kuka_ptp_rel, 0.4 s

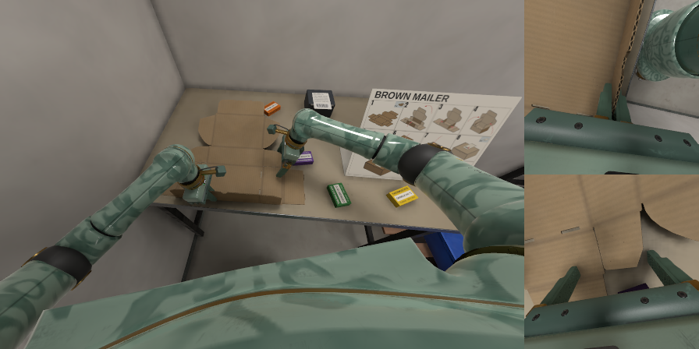R joints 57 34 -69 83 90 -82 -9, 513 -150 801, 7 28 -96, 97 -25 0, 110. L joints 36 28 -50 105 87 -114 -13, 403 110 810, -3 -20 -98, -97 25 -3, 3. Torso joints 338. Base. Camera 132 -12 1359, 51 -9 -85, -17 -98 0

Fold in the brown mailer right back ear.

R: PTP_REL {A1 1.54, A2 2.95, A3 -1.22, A4 10.67, A5 1.06, A6 -4.17, A7 10.09}
R: GRIP(84.2)
L: PTP_REL {A1 -0.13, A2 0.09, A3 0.15, A4 -0.05, A5 -0.14, A6 0.25, A7 -0.11}
L: GRIP(0.1)
SET_base({forward 0.2, left -0.1, turn_left -0.04})
